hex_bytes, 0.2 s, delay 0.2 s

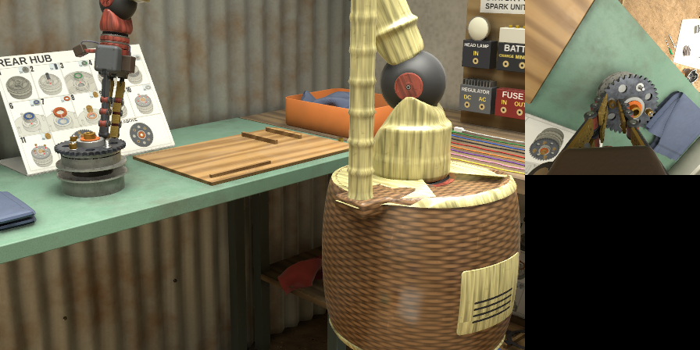R -351 340 1593, -12 97 -20, -16 -22 -96, 21. Base. Camera 1306, 0 27 96, 100 1 0

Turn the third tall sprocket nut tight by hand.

7FA7FF7E7806807276D81800800800
